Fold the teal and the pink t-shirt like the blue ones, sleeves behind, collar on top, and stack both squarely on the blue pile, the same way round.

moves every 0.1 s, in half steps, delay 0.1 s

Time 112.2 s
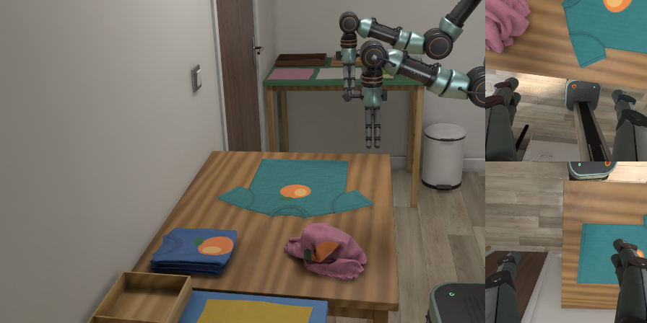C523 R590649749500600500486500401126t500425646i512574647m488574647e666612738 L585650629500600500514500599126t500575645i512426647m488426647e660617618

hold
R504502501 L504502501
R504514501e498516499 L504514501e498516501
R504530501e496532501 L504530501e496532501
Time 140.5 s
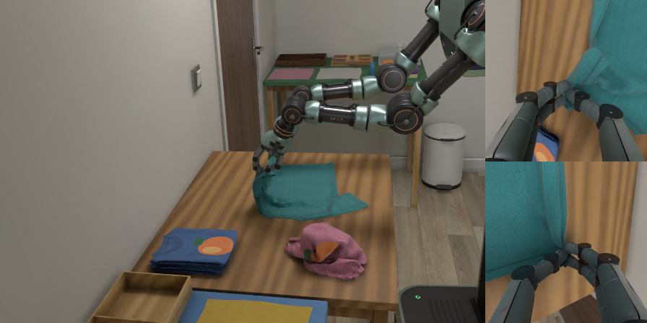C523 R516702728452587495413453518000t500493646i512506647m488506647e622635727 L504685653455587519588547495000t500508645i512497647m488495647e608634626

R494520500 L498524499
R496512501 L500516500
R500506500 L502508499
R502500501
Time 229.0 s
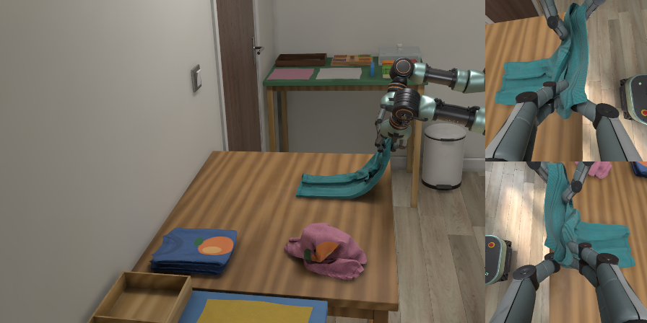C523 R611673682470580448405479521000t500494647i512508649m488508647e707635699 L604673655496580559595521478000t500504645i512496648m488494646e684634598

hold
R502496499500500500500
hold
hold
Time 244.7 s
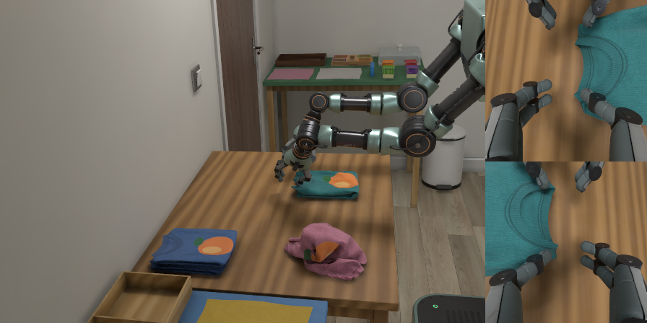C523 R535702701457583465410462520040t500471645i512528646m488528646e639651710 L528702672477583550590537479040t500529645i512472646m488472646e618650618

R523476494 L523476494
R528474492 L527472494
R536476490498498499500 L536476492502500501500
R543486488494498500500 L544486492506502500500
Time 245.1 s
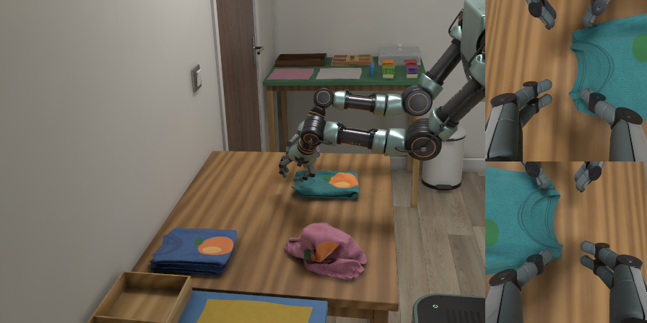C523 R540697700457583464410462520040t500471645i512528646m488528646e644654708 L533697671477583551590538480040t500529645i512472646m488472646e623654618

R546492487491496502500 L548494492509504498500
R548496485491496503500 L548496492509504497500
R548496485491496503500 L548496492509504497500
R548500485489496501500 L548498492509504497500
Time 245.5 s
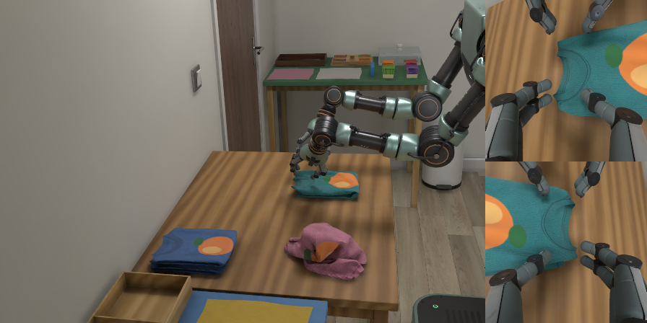C523 R550697697457580458410462521040t500471645i512528646m488528646e653659706 L543697670480580556590537480040t500529645i512472646m488472646e632659616

R546498485489496501500 L548498492511504497500
R548500485491496502500 L548500492511504497500
R548504487493496502500 L548506492507504498500
R545512489 L547512491
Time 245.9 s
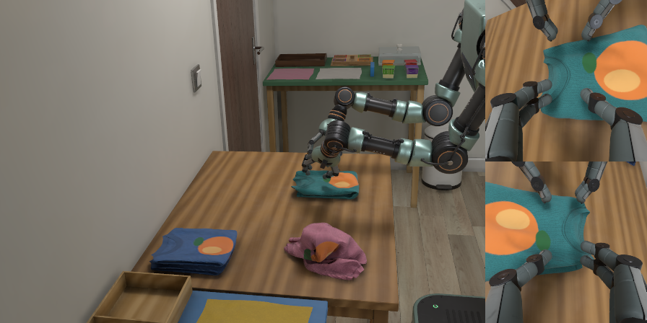C523 R559697694457577452410462521040t500471645i512528646m488528646e661663705 L553697668482576562591537480040t500529645i512472646m488472646e640663613

R538524491498498501500 L540522493502502501500
R530534492 L530532492
R518538497 L516538494
R506536500 L507538498
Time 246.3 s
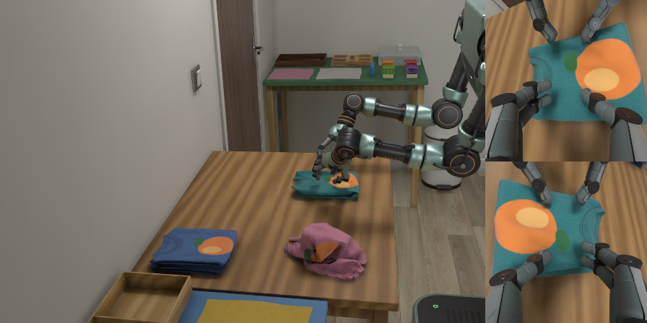C523 R565703693457576451410462520040t500471645i512528646m488528646e668665704 L559703667483576563590538479040t500529645i512472646m488472646e646665612

R502532501 L502532499
R500522500 L500522500
R502510499 L502510501
R502502499
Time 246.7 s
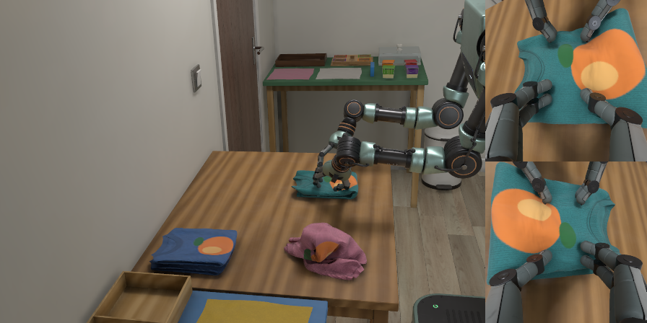C523 R565708693457576451410462520040t500471645i512528646m488528646e668665705 L559708667483576563590538479039t500529645i512472646m488472646e647665611

L502500499
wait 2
Rt500499501
hold
R500500500
Lt500502500
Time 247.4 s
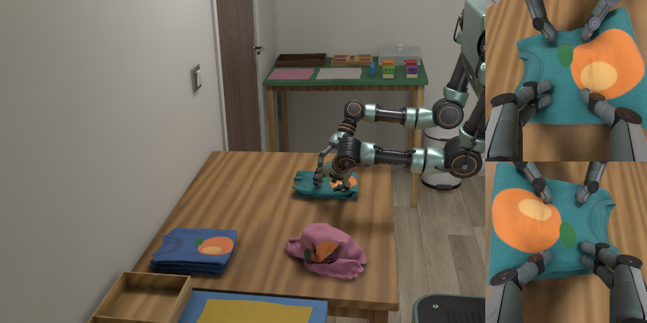C523 R565708693457576451410462520039t500472646i512528646m488528646e668665705 L559708667483576563590538479039t500528645i512472646m488472646e647665611

hold
Rt500499500 Lt500502501
hold
R501498498
hold
hold
Rt500499500
Lt500502500
hold
Rt500499500
hold
hold
hold
hold
hold
hold
Lt500503501
hold
hold
hold
hold
hold
hold
Lt500502500
hold
hold
hold
hold
Rt500499501
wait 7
Rt500500499
hold
hold
R502502501
R502504501 L502502501
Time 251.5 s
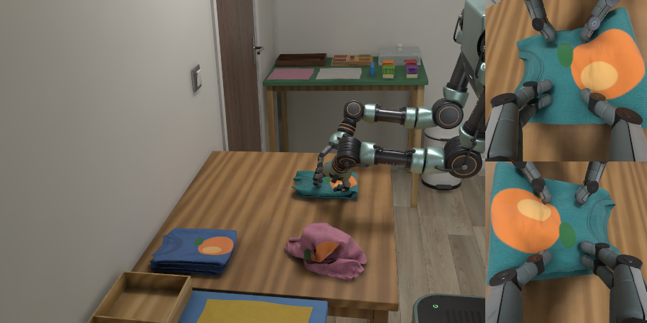C523 R565709693457576451410462520040t500471645i512528646m488528646e668665705 L559708667483576563590538479039t500529645i512472646m488472646e647665611

R502504501 L502506501
R501504498t500499501 L502506501t500503501
R500504500 L501506498
R500504500
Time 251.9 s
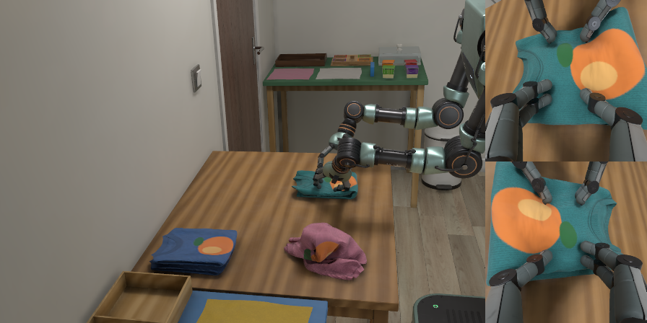C523 R565709692457576451410462520039t500472645i512528646m488528646e668665705 L559709667483576563590538479039t500528645i512472646m488472646e646665611

Rt500498501 L500504500
Rt500497501
hold
Lt500504501
Rt500497501 B499500500
B497500500
Rt500496501 B495500500
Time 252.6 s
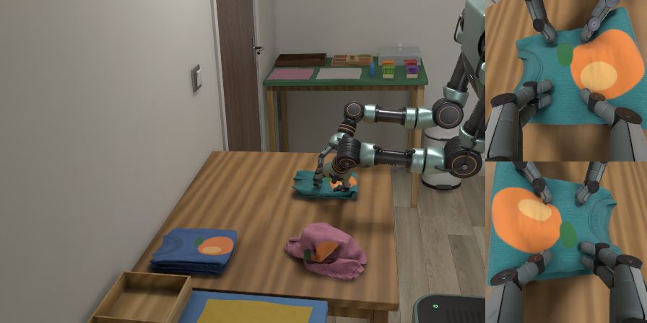C523 R565709693458576451410462520039t500472645i512528646m488528646e668665705 L559709667483576563590537479039t500528645i512472646m488472646e647665611

Lt500505501 B494500500
L504504499500500500500 B493500500
Rt500494501 B492500500
Lt500507502 B491500500
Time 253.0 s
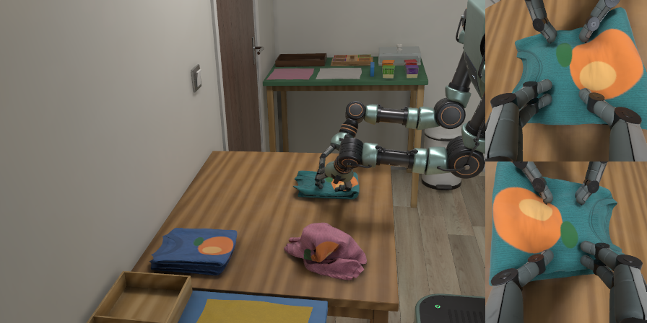C523 R567709692457576451410462520038t500473645i512528646m488528646e671665705 L562709667483576563590538480038t500527645i512472646m488472646e649665610

Rt500493501 B491500500
Lt500508502 B490500500
B489500500
Rt500493501 Lt500508501 B489500500
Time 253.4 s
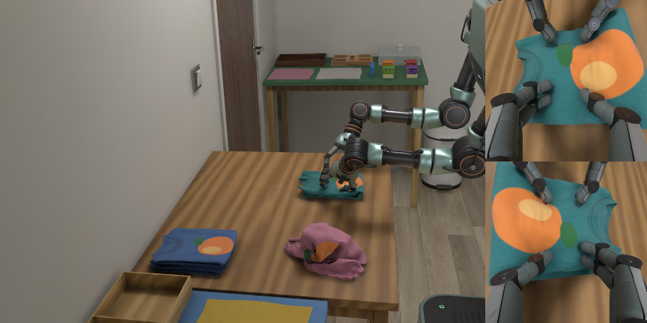C523 R571709691457576451410462520038t500473645i512528646m488528646e675665704 L565709666483576563590538480038t500528646i512472646m488472646e653665609

B489500500
Lt500508501 B489500500
Rt500493502 Lt500508501 B490500500
B490500500
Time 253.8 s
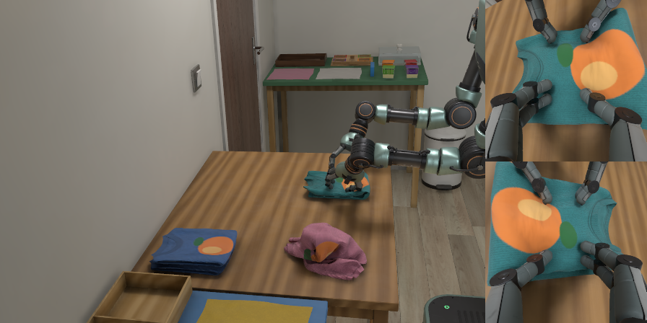C523 R576709690457576451410462520039t500472645i512528646m488528646e679665703 L570709665483576563590538480039t500528645i512472646m488472646e658665608

Rt500493502 B490500500
B491500500
B492500500
Rt500493501 B493500500
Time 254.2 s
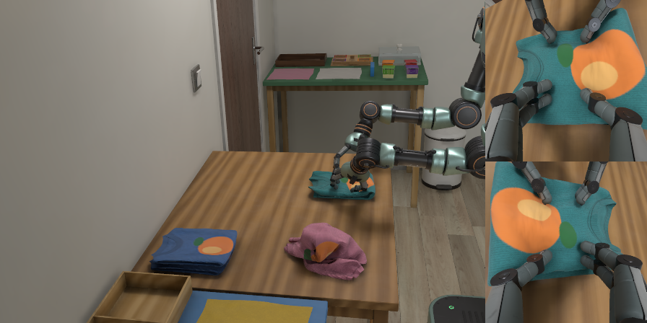C523 R580709689457576451410462520040t500471646i512528646m488528646e683665702 L574709664483576563590538480040t500529645i512472646m488472646e661665607

B494500500
B496500500
B497500500
hold
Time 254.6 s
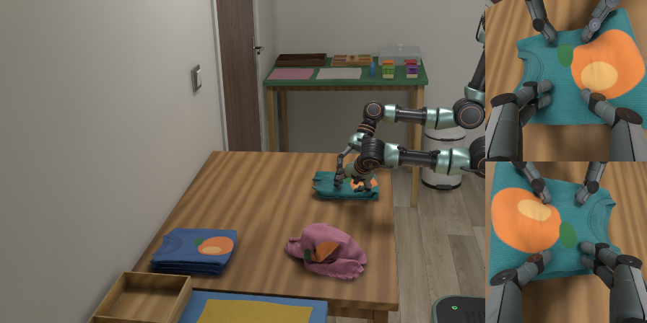C523 R582709689457576451410462520040t500471646i512528646m488528646e685665701 L576709663483576563590538480040t500529645i512472646m488472646e663665607

B496500500
B485500500
B469500500
B456500500
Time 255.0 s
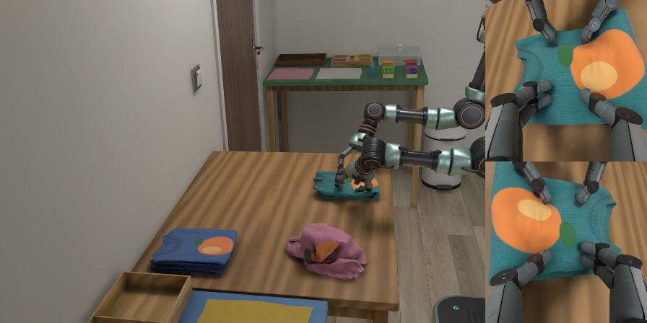C523 R584709688457576451410462520038t500473645i512528646m488528646e690665700 L578709663483576563591537480038t500528645i512472646m488472646e669665606

Rt500491501 B451500501
Rt500491501 Lt500510502 B457500501
Rt500492501 B474500500
Lt500506501
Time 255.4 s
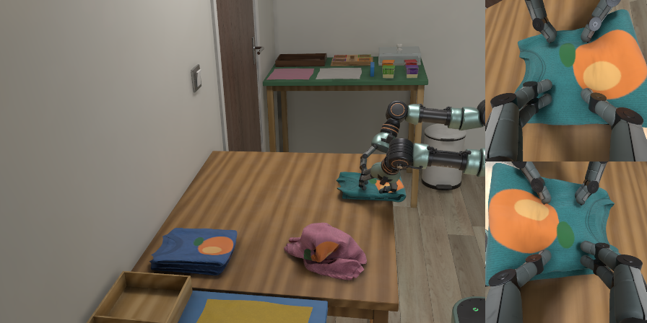C523 R605708683457576451410462520043t500468646i512528646m488528646e707665696 L600708658482576563590538480043t500532646i512472646m488472646e686665602

Rt500504500i500498500m500497500 Lt500499500i500501500m500501500
Rt500511498i500494499m500494499 Lt500493498i500504499m500504499
Rt500516496i500491498m500491498 Lt500488498i500507499m500507499
Rt500512497i500491498m500491498 Lt500489498i500507499m500507499
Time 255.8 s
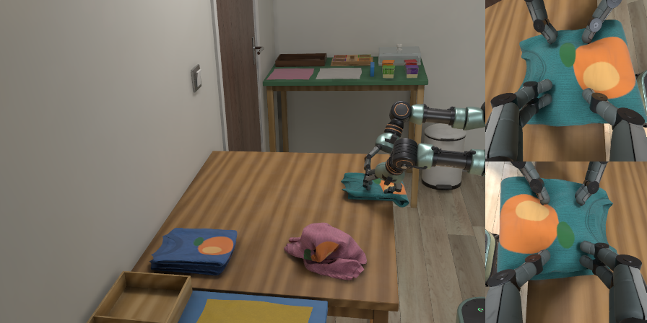C523 R604709684458576450409463520038t500471645i512527646m488526646e707665696 L598709658483576563591537480040t500530645i512473646m488473646e685665602

Rt500505499i500495499m500495499 Lt500495499
Rt500500502i500498501m500498501 Lt500498500
Rt500498502i500500501m500500501 Lt500501501i500501500m500502500
Rt500497502i500501501 Lm500501500
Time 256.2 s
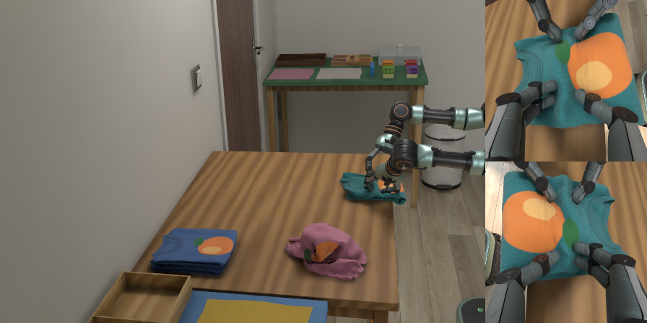C523 R604710684457576451410462520020t500482643i512519645m488519645e707665696 L598710658483576563590537479024t500521643i512479645m488479646e685665602

Rt500498501i500500501 Lt500502502i500499501m500500501
L502498499t500502501
Li500500501
Rm500500501 Lm500501500
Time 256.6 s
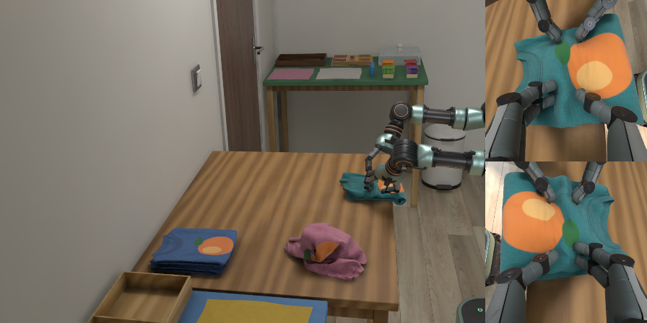C523 R604710684457576451410462520022t500480644i512519646m488519646e707665696 L598709658483576563590537479026t500522645i512479646m488478646e686665602

Rt500498501
Ri500501500
R502494501499500502500t500496501i500502500m500502500 L502496501t500503501i500499500m500499500
R502486501501500504500t500489502i500510501m500510501 L500488500503500505500t500510502i500491501m500492501
R502478501500500508500t500480501i500519500m500519500 L501478498503502509500t500519501i500482500m500483500
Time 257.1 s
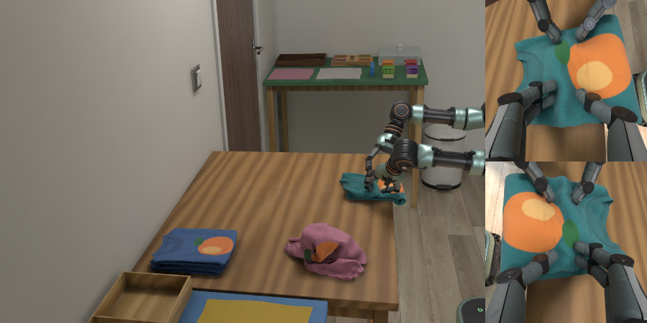C523 R604709684457575451410462520024t500479645i512520646m488520647e707665696 L598709658483576563590538480027t500522645i512479647m488478647e686665602

R501468502500498513500t500479500i500521500m500521500 L501468496505502512500t500520500i500479500m500480500
R503462505501498517500t500482499 L501464496508502515500t500517499
R503460503502498521500t500491500 L501462496509500519500t500509500
R502464501501500523500t500497500m500504500 L499464496508500521500t500503500
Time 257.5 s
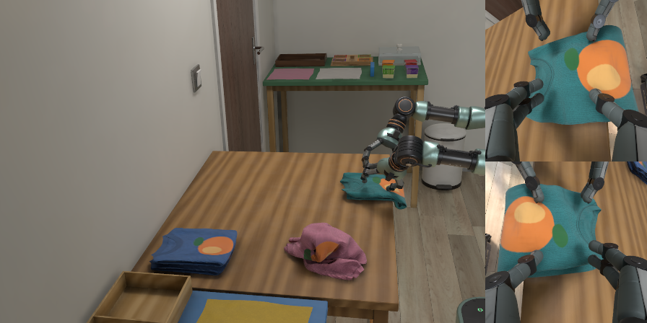C523 R604702684449570451415451519069t500455645i512541647m488541647e712666696 L598702657475570567585549481069t500545645i512458647m488458647e690666600

R500468500503500524500 L499466498508500523500i500499500
R500472500506500523500t500501500 L499472498505500525500t500499500
R500474500506500523500 L499476498506500523500
R500476500505500525500 L499478498506500523500
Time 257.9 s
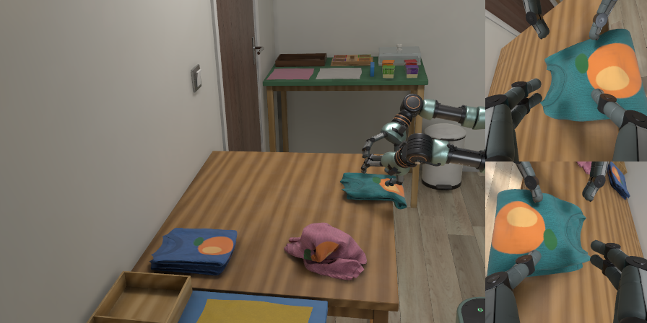C523 R603696685438562453424437517070t500455645i512542646m488543647e717667694 L597696657464562569576563483070t500545645i512457647m488457647e696667600

R500480500505500525500 L499480498507500525500
R500484500506500523500 L501484498505500525500
R500490500506500523500 L501488498505500525500
R502492499505500525500 L502492499506500523500
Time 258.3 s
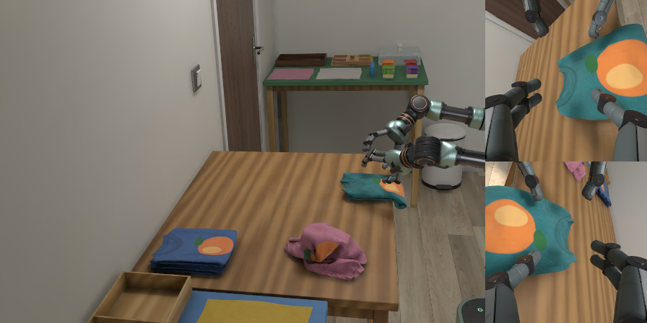C523 R603692685428553455436425514070t500456645i512542646m488543647e722668693 L597692657454552572564576485070t500545645i512457647m488457647e701667599

R502494499505500525500 L502494499506500523500
R505496497508502523500 L505496497506500523500
R505498497508502523500 L505498497505498525500
R505496497506502523500 L505498497506498523500
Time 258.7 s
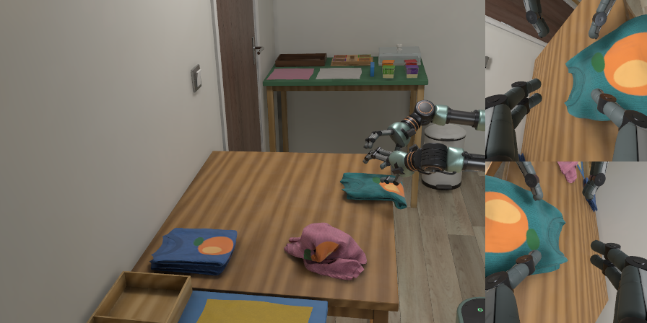C523 R603691684420542457450414511070t500456645i512542646m488543647e728668690 L597691656446542573550586488070t500545645i512457647m488457647e706667597

R503496497504500522500 L504498499504500522500
R505500497505500518500 L504498499503500518500
R504500499504502514500 L502500499504498516500
R504498499503502509500 L503498497503498509500
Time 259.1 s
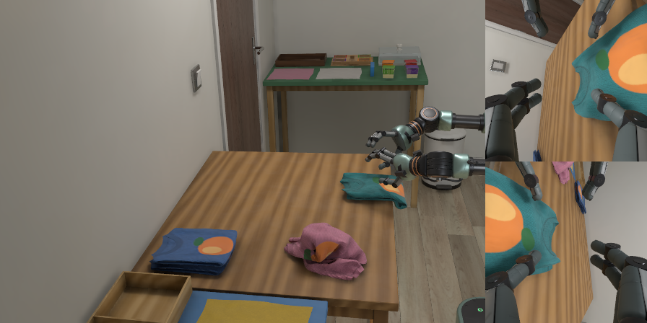C523 R604691684415532459462408509070t500456645i512542646m488543647e731667690 L597691656440532574538592491070t500545645i512457647m488457647e710667597

L505498497501500504500
L502498499
hold
hold
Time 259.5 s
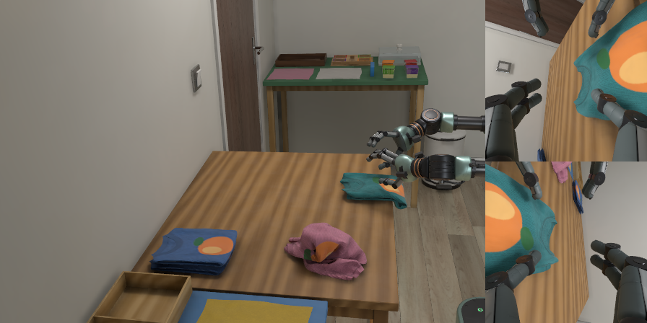C523 R604691684414531460463407508070t500456645i512542646m488543647e731667689 L597691656440531574537593491070t500545645i512457647m488457647e710667596

hold
hold
B492500500
B478499500
B462498500
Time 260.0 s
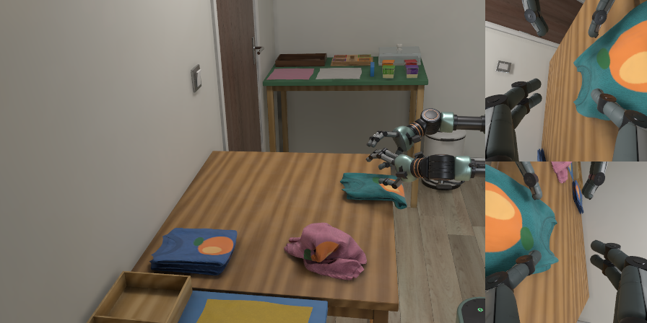C523 R605691684414531459463408508070t500456645i512542646m488543647e735667688 L598692656440531574537592491070t500545645i512457647m488457647e714667595

B450498500
R513492498 B445498499
B447498499
B455498500
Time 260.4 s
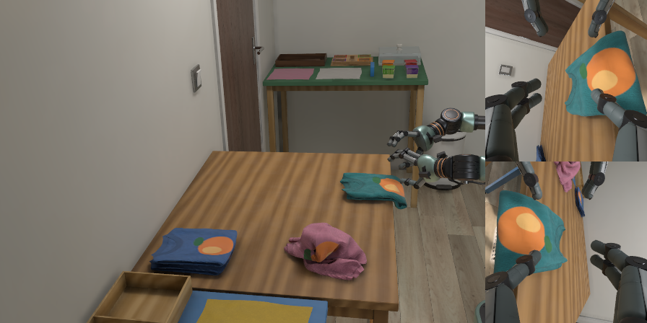C523 R627690680414530460464407508070t500456645i512542646m488543647e756667684 L620690652440530574536593491070t500545645i512457647m488457647e735667592

B470499500
B487500500
hold
hold
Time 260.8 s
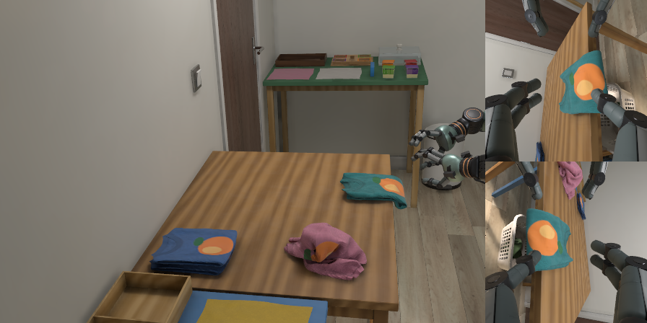C523 R638690678414530460464407508070t500456645i512542646m488543647e764667683 L631690650440530574536593491070t500545645i512457647m488457647e742667590

hold
hold
hold
hold
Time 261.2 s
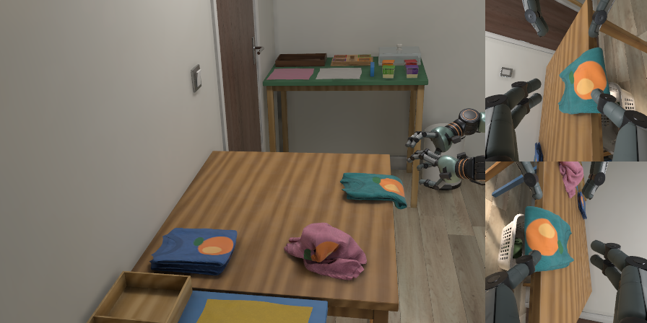C523 R635691678414531460463407508070t500456645i512542646m488543647e763667683 L629691650440531574537593491070t500545645i512457647m488457647e742667590

hold
hold
hold
hold
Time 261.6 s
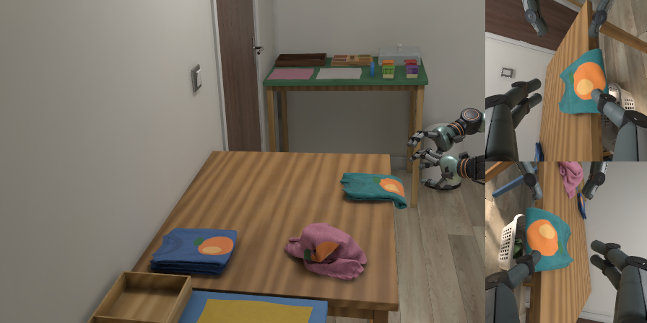C523 R636691678414531460463407508070t500456645i512542646m488543647e763667683 L629691650440531574537593491070t500545645i512457647m488457647e742667590

R504492499 L504492499
R502480499e500482500 L502480499e500482500
R501468498e498468501 L502468501e498468499
R500462500e498460501 L500462500e498460499
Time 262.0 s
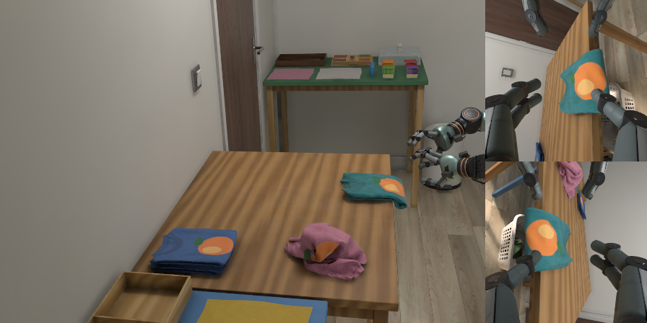C523 R636690678414531460463407508070t500456645i512542646m488543647e764667683 L629690650440531574537593491070t500545645i512457647m488457647e742666590

R502474501e499472502 L502474501e498472499
hold
L502496499
hold
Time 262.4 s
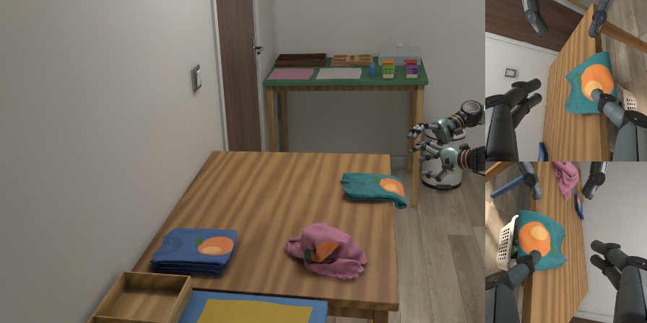C523 R636684678414531460463407508070t500456645i512542646m488543647e763660683 L629684650440531574537593491070t500545645i512457647m488457647e742660590

hold
R502506499t500499500i500502500m500502500 L502506499t500501500i500498500m500498500
R503516497t500496500i500505500m500505500 L502518499t500504500i500495500m500495500
R503526497 L504528501
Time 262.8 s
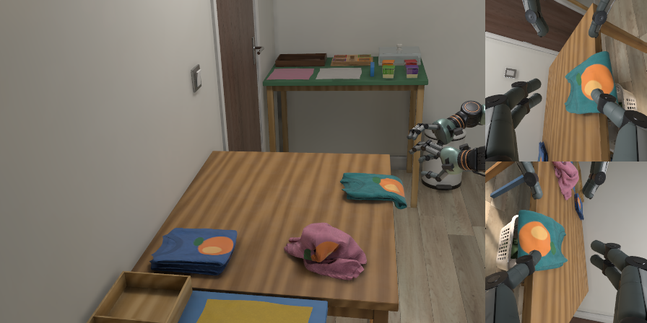C523 R636685678414531460463407508071t500455645i512543646m488544647e763661683 L629685650440531574537593491071t500545645i512456647m488456647e742661590

R503534497 L504534501
R502542499499500502500 L504540499501500502500
R502546499 L502546499
R502546499501500502500 L502548501
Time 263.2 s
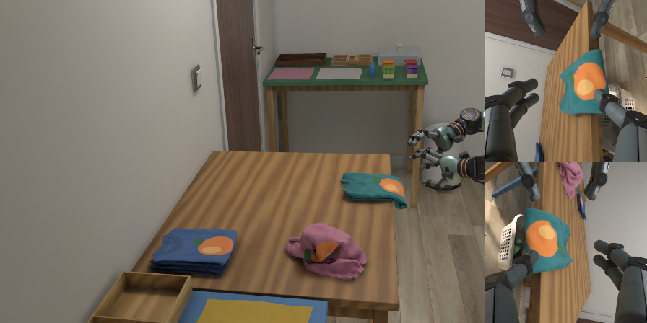C523 R636693678414530459464407509078t500452645i512547646m488547647e763661685 L630693650440530574536593492078t500548645i512453647m488453647e741661589

R503546497 L502548501
R502546499 L502546501
R501546498 L504546501499500502500
R500548500 L502548501
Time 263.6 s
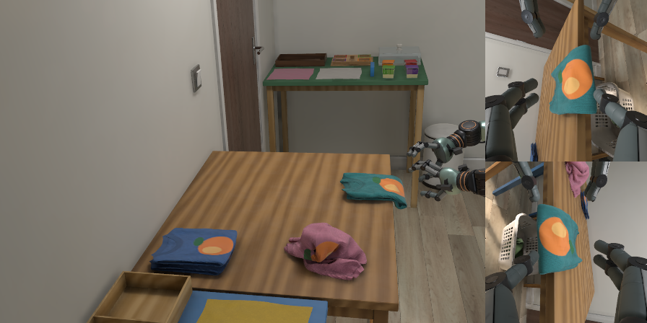C523 R636703677413529460465407508078t500452645i512547646m488547647e760661686 L630703650440529574535593492079t500548645i512452647m488453647e738661588

R498546499501500502500 L499546502499498502500
R496546501501502502500 L495544503
R491544502 L491544503499498502500
R480538504502502501500 L480538504499498502500
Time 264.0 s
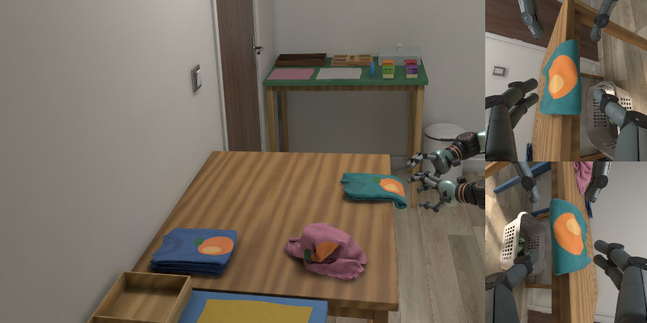C523 R635713677413528460466406508078t500452645i512547646m488547647e755661688 L629713651438529573534594492079t500548645i512452647m488453647e732661589

R469530505502502501500 L470530508499498502500
R460518507502504501500 L462518509499498502500
R457508510 L457508510498496499500
R457500510 L459500511498498499500
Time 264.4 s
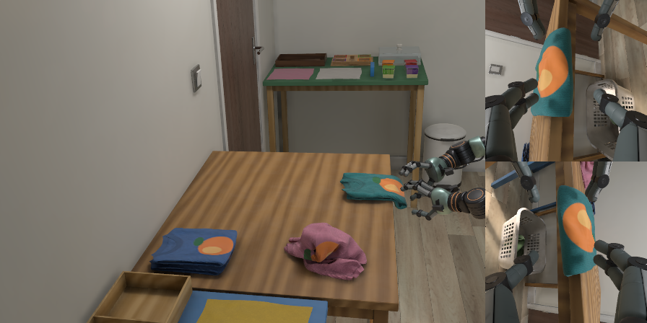C523 R628719679412528462467406508078t500452645i512547646m488547647e745660691 L622719652437528572533594493079t500548645i512452647m488453647e722660591

R464498510 L464498510
R470496508 L470498508
R478496504 L477496506
R489496503
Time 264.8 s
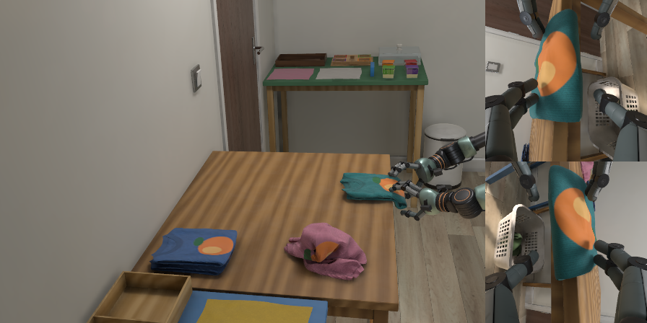C523 R620719681412528463467406508078t500452645i512547646m488547647e737658693 L614720654437528572533594492079t500548645i512452647m488453647e714658592

hold
hold
hold
hold
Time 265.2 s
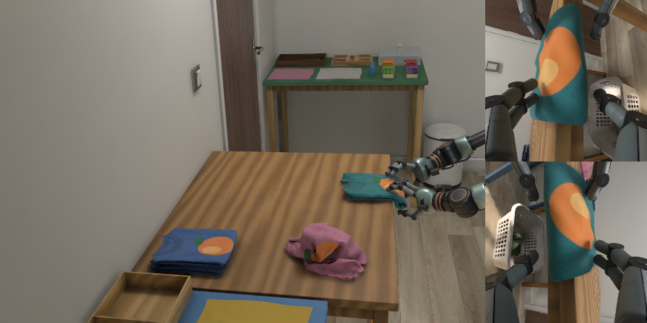C523 R619719681412528463467406507078t500452645i512547646m488547647e737658693 L613719654437528572533594492079t500548645i512452647m488453647e714658592

R501498498
hold
hold
R502496499t500506500i500495500m500496500 L502496501t500494500i500505500m500505500
R502494499 L502494501
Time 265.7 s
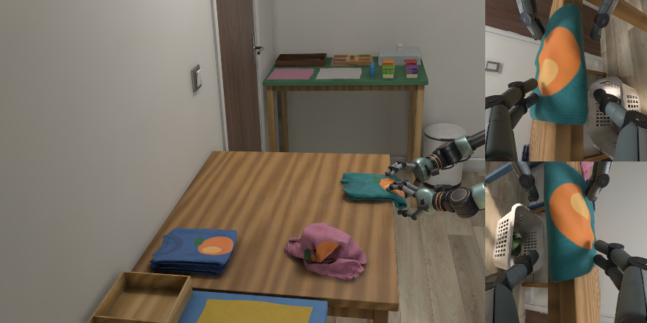C523 R619719681412528463467406507078t500452645i512547646m488547647e737658693 L613719654437529572533594492078t500548645i512452647m488453647e714658592

R502494499t500505500i500495500m500496500 L502494499
R502494501t500504500i500495500m500495500 L502494499t500496500i500505500m500505500
R502492501t500504500i500495500m500495500 L502494499t500496500i500505500m500505500
Rt500504500i500495500m500495500 L502492501t500496500i500505500m500505500
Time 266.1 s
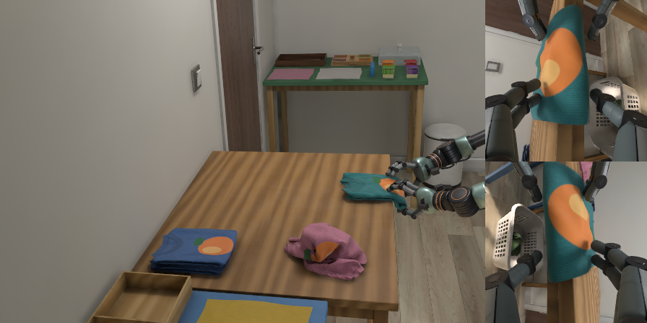C523 R619718681412528463467406508066t500458645i512541646m488542647e737658693 L614718654437529572533594492066t500542645i512458647m488458647e714658592

R504494499t500505500i500495500m500495500 L502492501t500495500i500505500m500505500
R504494499t500505500i500495500m500495500 L502492499t500495500i500505500m500505500
R502492499t500505500i500495500m500495500 Lt500495500i500505500m500505500
Rt500505500i500495500m500495500 L502494499t500495500i500505500m500505500
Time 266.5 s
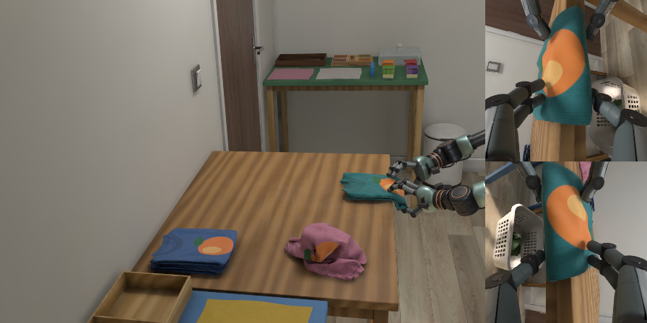C523 R620717681412528463467406507055t500464645i512535646m488537647e738658693 L614717654437529572533594492055t500536646i512464647m488464647e715658592

R502494499t500505500i500495500m500495500 L502494499t500495500i500505500m500505500
R502494499t500505500i500495500m500495500 L502492499t500495500i500505500m500505500
R502492499t500505500i500495500m500494500 Lt500495500i500505500m500505500
R502492501t500505500i500495500m500494500 L502494501t500495500i500506500m500505500
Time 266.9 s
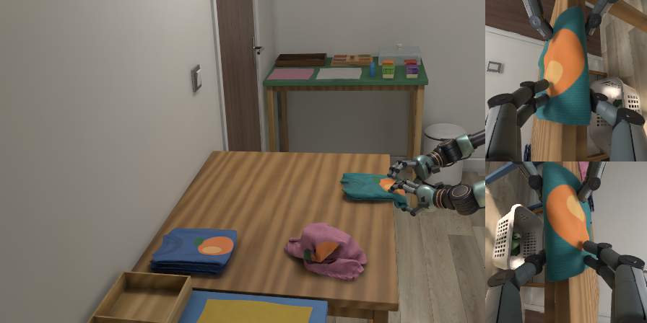C523 R620717680412528463467406507044t500469646i512530647m488531647e739658692 L614717654437529572533594492044t500531646i512469647m488469647e716658592

R504494501t500505500i500495500m500494500 L502494501t500495500i500506500m500506500
R504494499t500505500i500495500m500494500 L502492499t500495500i500506500m500506500
R504494499t500505500i500495500m500494500 Lt500495500i500506500m500506500
R502492499t500505500i500495500m500494500 L504494499t500495500i500506500m500506500
